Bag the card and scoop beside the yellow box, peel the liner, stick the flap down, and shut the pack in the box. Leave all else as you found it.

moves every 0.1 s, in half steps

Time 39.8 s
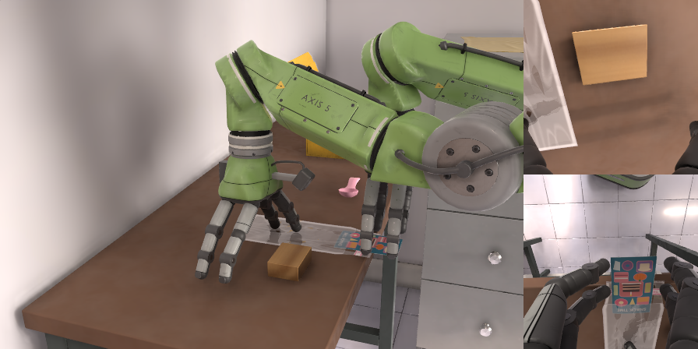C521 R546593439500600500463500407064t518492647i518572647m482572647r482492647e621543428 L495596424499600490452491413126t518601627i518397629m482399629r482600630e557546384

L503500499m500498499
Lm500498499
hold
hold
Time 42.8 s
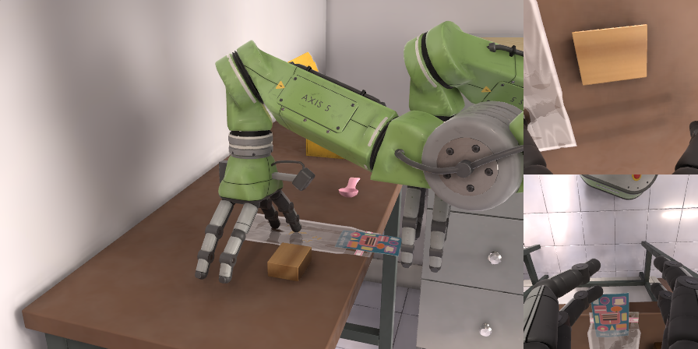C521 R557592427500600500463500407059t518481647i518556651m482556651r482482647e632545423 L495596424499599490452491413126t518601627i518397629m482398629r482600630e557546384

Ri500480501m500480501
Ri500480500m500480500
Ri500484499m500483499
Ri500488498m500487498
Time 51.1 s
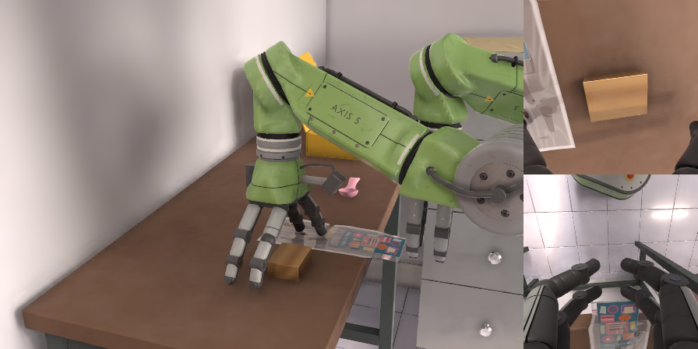C521 R559596430496599489464488408023t518481647i518520647m482520647r482481647e637549426 L504596421499599490452490413126t518601627i518397628m482397628r482600630e564551380

R516516533468500512500
R516518533468500512500
R514516533467500514500 Lm500500499
R514516533468500512500 Lm500501500
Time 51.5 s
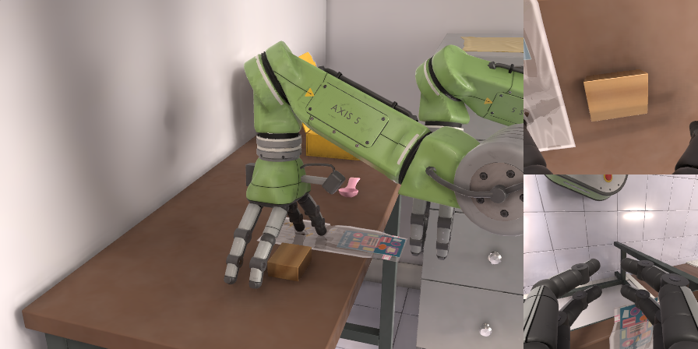C521 R561600436487593466466464413023t518481647i518520647m482520647r482481647e642553432 L504596421499599490452490413126t518601627i518397628m482397628r482600630e564551380

R515516531471500511500
R509510518480500508500 Lm500498499
R504504506 Lm500498498
hold
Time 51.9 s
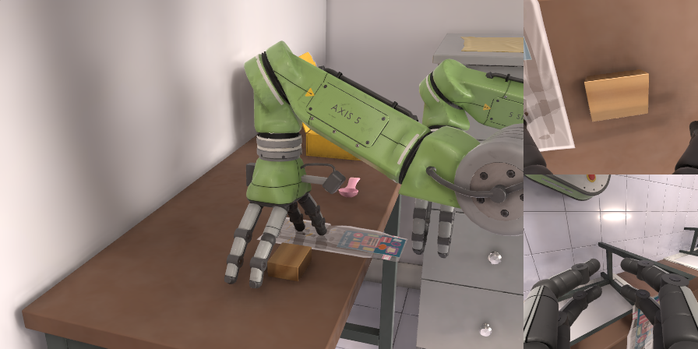C521 R563602440482586453468449420023t518481647i518520647m482520647r482481647e643555435 L504596421499599490452490413126t518601627i518397628m482397628r482600630e564551380

hold
Rt500493500i500507500m500506500r500493500
Ri500515501m500515501
Ri500519503m500519503 Lm500498499
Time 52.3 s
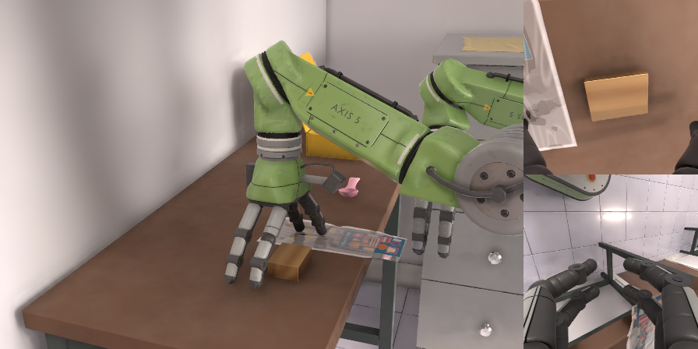C521 R563602440482586453468450420034t518475647i518525647m482525647r482476647e643555435 L504596421498599490452491413126t518601627i518397628m482398629r482600630e564551380

Ri500519502m500519502
Ri500519500m500519500 Lm500499499
Ri500519499m500519499
Ri500517498m500517498 L503498499
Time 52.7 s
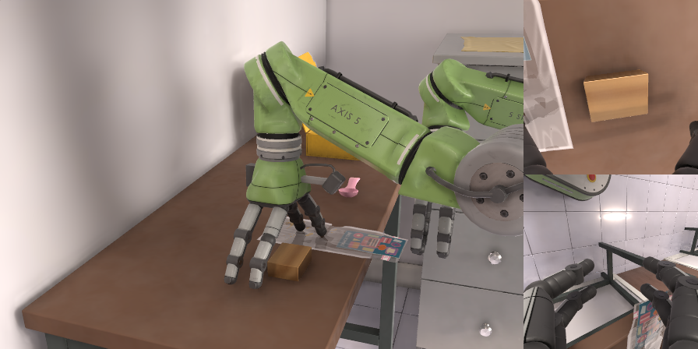C521 R563602440482587453468450420056t518474647i518546649m482546649r482474647e643555435 L504596421499599490452490413126t518601627i518397628m482396627r482600630e564551380

Ri500512498m500512498 Lm500501501
hold
Lm500501501
Lm500502501
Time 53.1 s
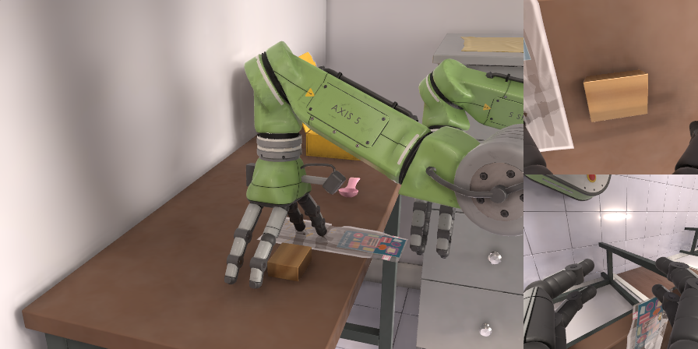C521 R563602440482587453468450420071t518474647i518560647m482560647r482474647e643555435 L504596421498599490452490413126t518601627i518397628m482396627r482600630e564551380

hold
Lm500502501
R497498501
R492498504
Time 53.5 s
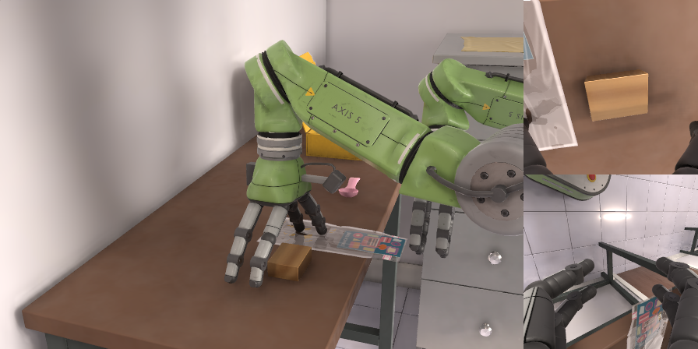C521 R562602440482586453468450420071t518474647i518561647m482561647r482474647e643554435 L505595421498599490452491413126t518601627i518397628m482399630r482600630e564551380

R490500503
R490500503 Lm500499499
R492498504
R492498504 Lm500498499
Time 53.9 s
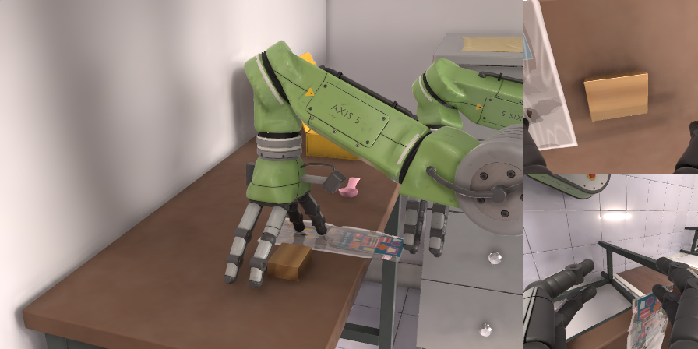C521 R560602441482586453468450420071t518474647i518561647m482561647r482474647e641554436 L504596421499599490452491413126t518601627i518397628m482399629r482600630e564551380

R493498502 Lm500498499
R493500502 Lm500499499
hold
hold
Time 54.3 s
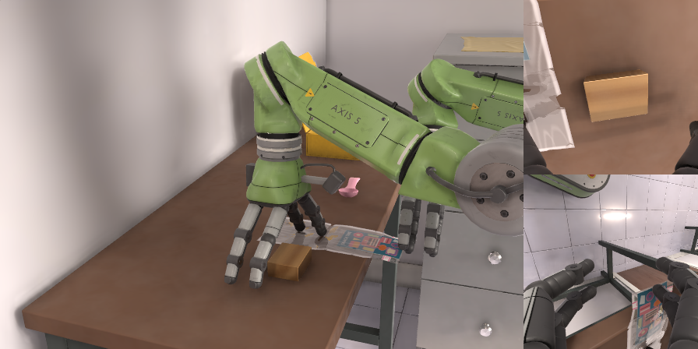C521 R559602441482586453468450420071t518474647i518561647m482561647r482474647e639554437 L504596421498599490452490413126t518601627i518397628m482397628r482600630e564551380

R502498501 Lm500501501
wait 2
Lm500502501
R503498499
R505496498 Lm500502501
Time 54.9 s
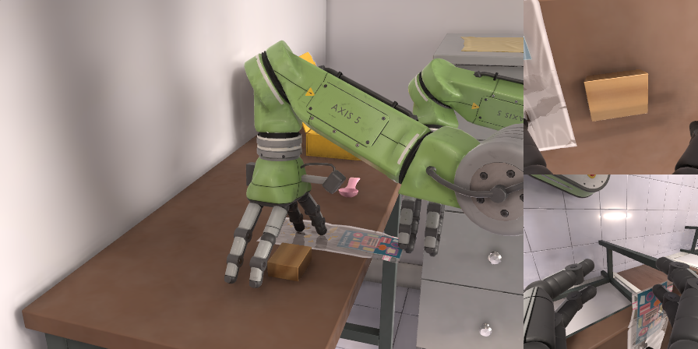C521 R559602441482587453468450420071t518474647i518561647m482561647r482474647e640554437 L504595421498599490452490413126t518601627i518397628m482399629r482600630e564551380

R508496496
R508498496
R510500497 Lm500499499
R512500496
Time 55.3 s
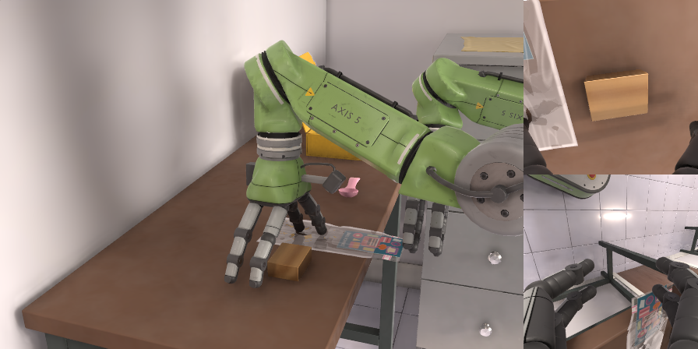C521 R561602441482587453468450419071t518474647i518561647m482561647r482474647e641554436 L504596421499600490452491413126t518601627i518397628m482399629r482600630e564551380

R510500495
R508504496 Lm500499499
R503506499
Lm500498499
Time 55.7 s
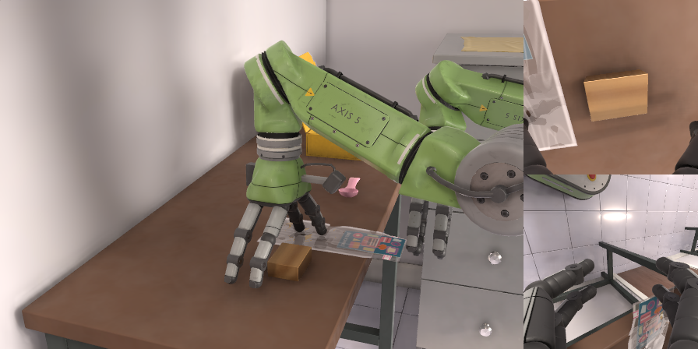C521 R561603440482587453468450420071t518474647i518561647m482561647r482474647e642554435 L504596421499599490452491413126t518601627i518397628m482398629r482600630e564551380

hold
Lm500499499
hold
R503498499 Lm500502501
hold
